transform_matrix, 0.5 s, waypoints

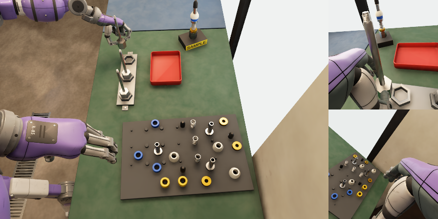R 418 -46 381, 0 0 -100, 100 0 0, 96, tips 15 -12 123, 21 106 124, 4 106 125, -13 107 122. L 486 545 89, 13 -35 -93, -94 -35 0, 16, tips 17 -25 107, 18 -67 108, 7 -45 62, -10 -42 56. Base. Camera 564 -236 806, 5 51 -86, 98 -17 -4
right matrix: 0.000 1.000 0.002 0.418 1.000 0.000 0.002 -0.046 0.002 0.002 -1.000 0.381; gripper: 0.096; thumb: 0.015 -0.012 0.123; index: 0.021 0.106 0.124; middle: 0.004 0.106 0.125; ring: -0.013 0.107 0.122
left matrix: 0.327 -0.936 0.134 0.486 -0.867 -0.353 -0.351 0.545 0.376 -0.002 -0.927 0.089; gripper: 0.016; thumb: 0.017 -0.025 0.107; index: 0.018 -0.067 0.108; middle: 0.007 -0.045 0.062; ring: -0.010 -0.042 0.056
base: 0.000 0.000 0.000

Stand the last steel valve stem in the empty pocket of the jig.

right matrix: 0.000 1.000 0.002 0.417 1.000 0.000 0.002 -0.046 0.002 0.002 -1.000 0.381
left matrix: 0.333 -0.933 0.136 0.485 -0.867 -0.359 -0.344 0.550 0.370 -0.003 -0.929 0.061; gripper: 0.001; thumb: 0.018 -0.035 0.102; index: 0.020 -0.055 0.103; ring: -0.010 -0.043 0.056
